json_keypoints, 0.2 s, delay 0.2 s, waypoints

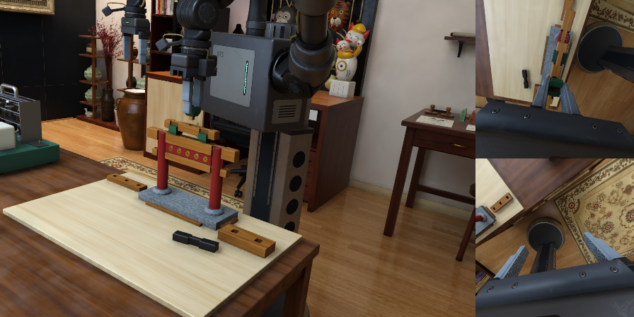R 358 -219 1096, 1 0 -100, -1 -100 0, 110. L 417 237 1030, 0 0 -100, -95 -32 0, 23. Camera 922 1043 1209, -60 -74 -30, -79 61 9
{"right": {"points": [356.9, -219.7, 1216.1, 358.1, -154.3, 1096.3, 357.2, -284.3, 1095.8]}, "left": {"points": [416.5, 236.8, 1149.5, 396.0, 230.4, 1029.5, 437.1, 244.3, 1029.6]}}

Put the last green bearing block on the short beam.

{"right": {"points": [358.2, -219.4, 1215.3, 358.1, -154.4, 1095.3, 358.1, -284.4, 1095.2]}, "left": {"points": [416.8, 236.8, 1131.5, 406.9, 233.9, 1011.6, 426.4, 240.3, 1011.5]}}
